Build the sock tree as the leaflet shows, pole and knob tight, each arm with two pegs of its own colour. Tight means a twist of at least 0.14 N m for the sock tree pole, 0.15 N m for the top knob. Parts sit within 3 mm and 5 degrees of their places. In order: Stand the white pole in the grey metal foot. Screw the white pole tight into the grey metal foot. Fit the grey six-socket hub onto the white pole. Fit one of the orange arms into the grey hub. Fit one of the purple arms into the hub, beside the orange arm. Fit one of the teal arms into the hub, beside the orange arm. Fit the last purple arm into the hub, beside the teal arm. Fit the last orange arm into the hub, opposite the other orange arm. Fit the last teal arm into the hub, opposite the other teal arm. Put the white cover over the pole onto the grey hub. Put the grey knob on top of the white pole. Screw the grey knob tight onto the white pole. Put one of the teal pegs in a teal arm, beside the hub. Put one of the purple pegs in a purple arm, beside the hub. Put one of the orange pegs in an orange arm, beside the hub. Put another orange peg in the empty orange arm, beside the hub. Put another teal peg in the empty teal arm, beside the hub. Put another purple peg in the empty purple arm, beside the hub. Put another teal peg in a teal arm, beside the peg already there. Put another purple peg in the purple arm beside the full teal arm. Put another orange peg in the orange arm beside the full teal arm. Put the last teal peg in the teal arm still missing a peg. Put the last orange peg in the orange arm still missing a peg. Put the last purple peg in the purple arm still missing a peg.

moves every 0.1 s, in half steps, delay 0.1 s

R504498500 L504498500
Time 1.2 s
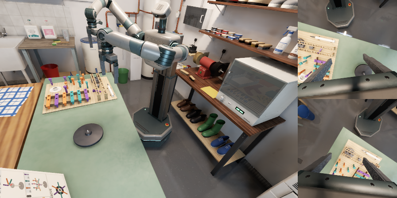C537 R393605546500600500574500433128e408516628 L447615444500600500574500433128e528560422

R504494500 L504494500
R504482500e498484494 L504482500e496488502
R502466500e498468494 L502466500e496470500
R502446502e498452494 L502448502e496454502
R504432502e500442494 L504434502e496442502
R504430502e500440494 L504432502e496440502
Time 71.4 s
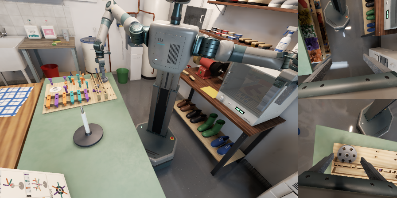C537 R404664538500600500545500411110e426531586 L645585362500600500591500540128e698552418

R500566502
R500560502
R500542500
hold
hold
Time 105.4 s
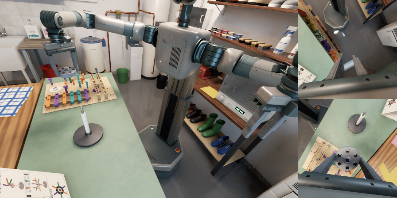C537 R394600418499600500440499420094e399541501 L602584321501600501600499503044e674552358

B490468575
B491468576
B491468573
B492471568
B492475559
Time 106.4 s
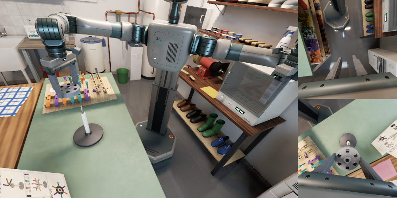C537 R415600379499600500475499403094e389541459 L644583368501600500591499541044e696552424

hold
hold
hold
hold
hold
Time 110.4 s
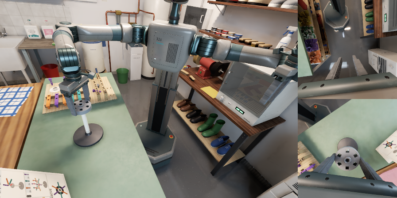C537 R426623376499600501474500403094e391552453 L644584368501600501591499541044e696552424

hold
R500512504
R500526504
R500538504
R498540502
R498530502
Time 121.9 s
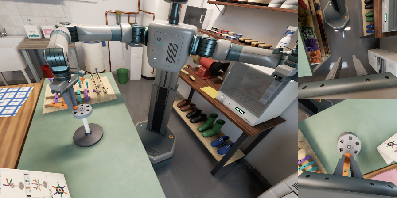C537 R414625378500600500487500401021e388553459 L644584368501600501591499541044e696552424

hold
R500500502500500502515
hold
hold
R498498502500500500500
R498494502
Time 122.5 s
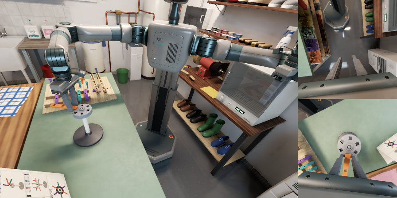C537 R414625378500600500487500401036e388553459 L644584368501600501591499541044e696552424

R498472504
R494450508500502500500
R465450535500514500500
R430468564500530500500e470486571
R397500591500542500500e461500597
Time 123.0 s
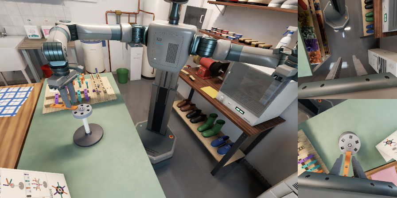C537 R410619381499600500481500402036e386551464 L644584368501600501591499541044e696552424

R381526603500546500500e461510609
R379550608500546500500e465520611
R383566603500546500500
R387578599500548500500
R389586597500548500497
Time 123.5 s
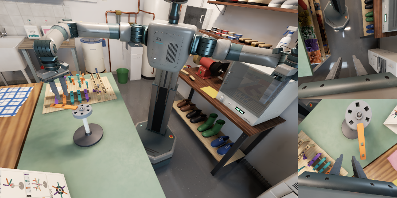C537 R384630403500600500447500415036e379554486 L644584368501600501591499541044e696552424

R391590597500548500500
R393590595500548500500
R393592595500548502500
R393590595500548502500e498518560
R395590593500548502500
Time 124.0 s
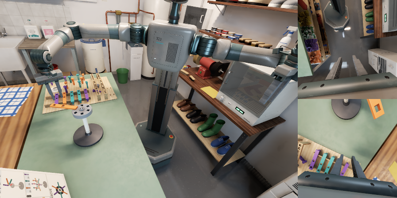C537 R363649422500600500422500437033e377560502 L644584368501600501591499541044e696552424

R402586587498546502500
R424580568498536502500
R449568547500526502500
R475544525
hold
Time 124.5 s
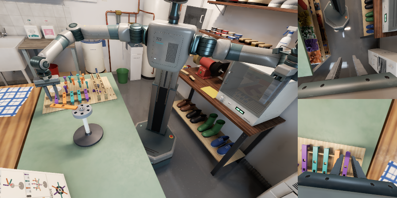C537 R350662433500600500411500455033e378564507 L644583368501600501591499541044e696552424

R498506504
hold
R500498502498500500500
hold
hold
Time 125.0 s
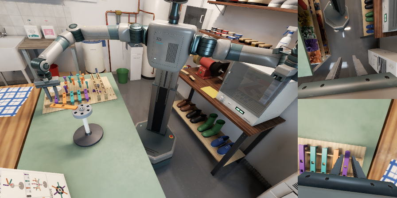C537 R350663433500600500411500455033e378564508 L644583368501600501591499541044e696552424

hold
hold
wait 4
R504510502
R506524502
R506534502
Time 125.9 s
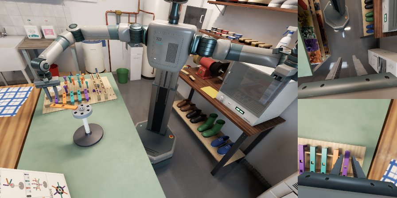C537 R350665433500600500411500455033e378565507 L644584368501600501591499541044e696552424

R504536502
R502524502
R500512502500500500500
hold
R502500502500500500480
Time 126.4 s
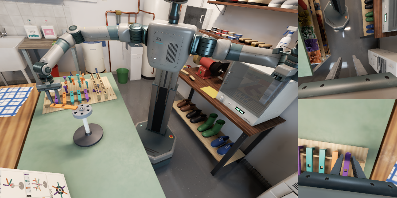C537 R350670433500600500411500455033e378567506 L644584368501600501591499541044e696552424

R502498502
hold
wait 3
R500470502
R504442498500496500500
R523414479500478500500
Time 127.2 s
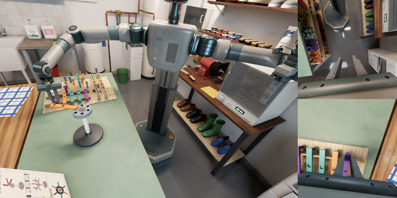C537 R350668433500600500411500455021e378566507 L644584368501600501591499541044e696552424

R549402457500454500500e496468484
R574402432502432500500
R590402413502420500500
R599406405502414498500
R601406403500414498500
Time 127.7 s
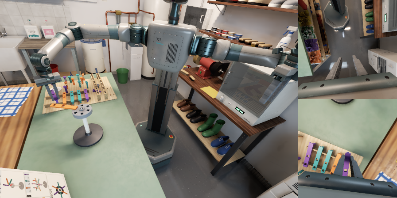C537 R362649422499600500433500426021e377560502 L644583368501600501591499541044e696552424

R603406405500414498500
R603406405500412500500
R603406405500412500500e513468404
R603408403500412500500e519466399
R603410401500412500500e525464393
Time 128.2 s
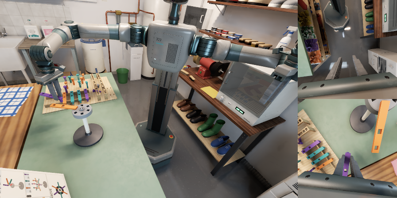C537 R382631402500600500488500401021e379554485 L644583368501600501591499541044e696552424

R605416401500412500500e531466389
R609424397500414500500e539468381 Le498500496
R611436397500414500500e548470375
R613456393500414500500
R611478397500416498500
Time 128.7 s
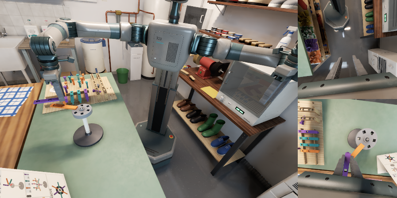C537 R404616381500600500547501412021e387548462 L644584368501600501591499541044e696552424

R590502417500430498500
R562522444498448500500
R531522471498470500500
hold
R502504500
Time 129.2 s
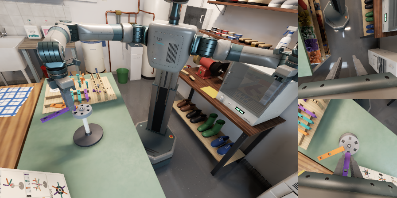C537 R418617367500600501578501438021e394550448 L644584368501600501591499541044e696552424

hold
hold
hold
hold
hold
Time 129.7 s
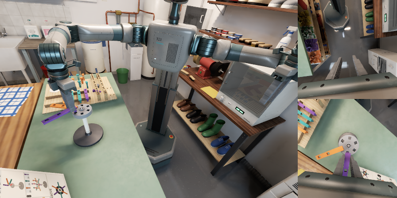C537 R419617366500600500579500439021e394550448 L644584368501600501591499541044e696552424

R496498504
hold
R496498504
hold
hold
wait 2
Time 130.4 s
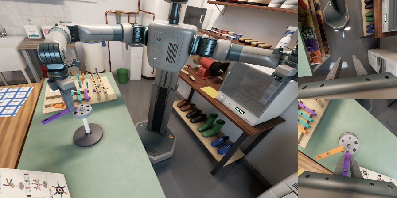C537 R418617367500600500579500438021e394550448 L644584368501600501591499541044e696552424

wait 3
R500508504498498500500
R500516506
R498522506
R498520504
hold
hold
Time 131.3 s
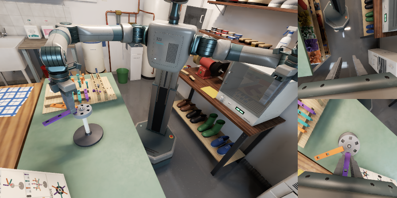C537 R418621367500600500579500439021e394552449 L644584368501600501591499541044e696552424

hold
R500500504
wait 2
R498508504
R498516502
R498522502
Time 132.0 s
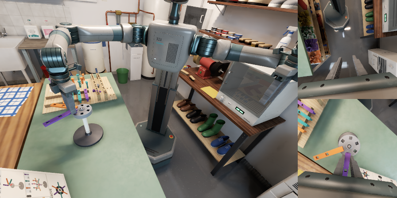C537 R418622367500600500579500439021e394553449 L644584368501600501591499541044e696552424

R500524502e504508494
hold
hold
R498502504
hold
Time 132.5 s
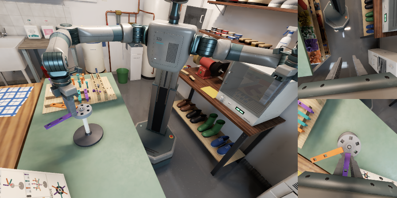C537 R419625367500600500579500439021e394553449 L644584368501600501591499541044e696552424

hold
R498502504500500500515
hold
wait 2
R498484502
R498456502500498500500
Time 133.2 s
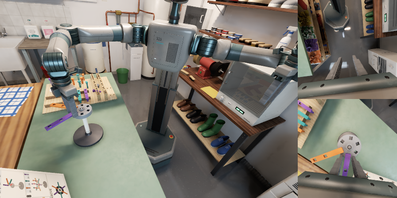C537 R418625367500600500579500439036e394553449 L644584368501600501591499541044e696552424

R489444528500488500500
R468454577500472500500
R450480626500458500500
R434500656500450500500e434502642
R431518666500448500500e438510656
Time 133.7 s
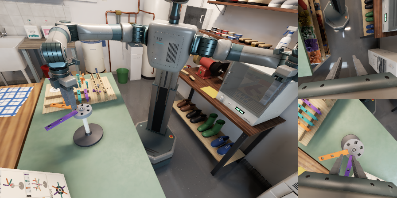C537 R414618378500600499588500452036e386551464 L644584368501600501591499541044e696552424

R433536664500446500500e449514660
R437556660502446498497e460522655
R440572652502446498500
R442586646502446500500
R444598642502446500500
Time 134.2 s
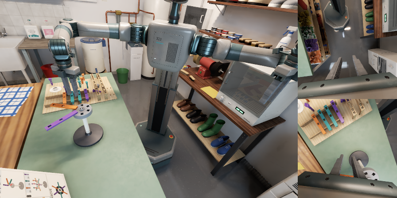C537 R401628410500600499599500487033e378555496 L644584368501600501591499541044e696552424

R444604638502446500500
R446606636500446500500
R446606634500446500500
R448606630500446500500
R455598613500450500500
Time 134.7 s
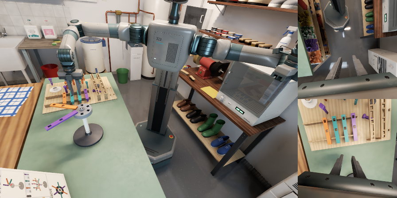C537 R389649437500600500597500525033e378559521 L644583368501600501591499541044e696552424

R468586583500462502500
R481564551500474502500
hold
hold
R500502504
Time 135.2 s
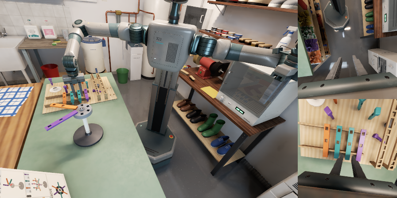C537 R384663450500600500589500546033e380561528 L644583368501600501591499541044e696552424

hold
hold
hold
hold
R502500500
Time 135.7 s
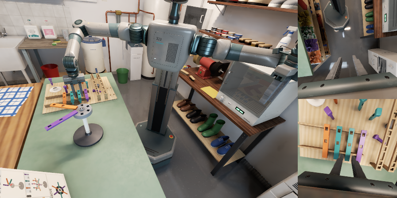C537 R384663451500600500589500546033e380560528 L644584368501600501591499541044e696552424

hold
R502498500
hold
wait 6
R502512500
R504524500500502498500
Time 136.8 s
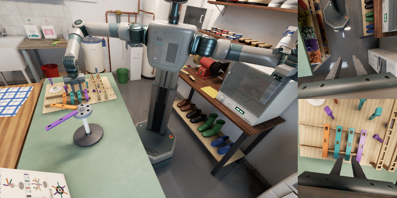C537 R384663450500600500589500546033e380561527 L644584368501600501591499541044e696552424

R504534500
R502534502
R500524502
hold
hold
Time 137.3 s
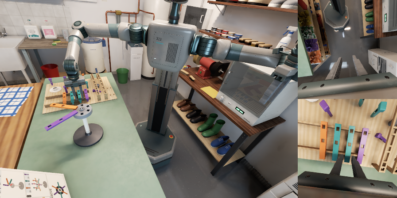C537 R384669450501600500589499545033e379562525 L644584368501600501591499541044e696552424

R502498502498500500480
hold
hold
hold
hold
hold
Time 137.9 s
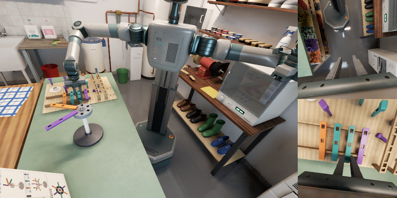C537 R385669450501600500589500545021e379562525 L644584368501600501591499541044e696552424

R500470502500500500490
R502442496
R517414471
R536402441500502500500e491482464
R555398408502504500500e488488424
R567400386
